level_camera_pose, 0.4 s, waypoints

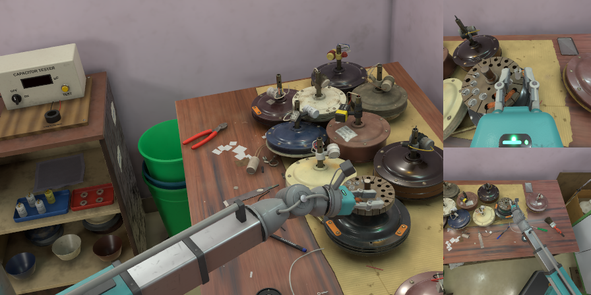R 226 892 987, 92 31 26, 26 4 -96, 24. Camera 1811, -7 58 81, 99 13 0
R556723497592531526526504404024

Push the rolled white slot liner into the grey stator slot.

R545724493590533527523515404024
